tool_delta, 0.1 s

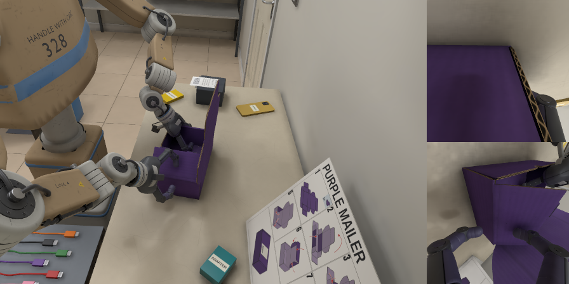R -67 617 551, 52 64 56, 12 -71 69, 48, tips 0 -33 131, 0 32 131. L -28 700 777, 57 82 3, 6 -8 100, 6, tips 0 14 130, 0 -8 127. Base. Camera 702, 4 66 75, 100 -6 0

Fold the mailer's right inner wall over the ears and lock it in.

R508507518516497492501t500500500i500501500 L502499502501500500494t500495497i500502500 B500500500
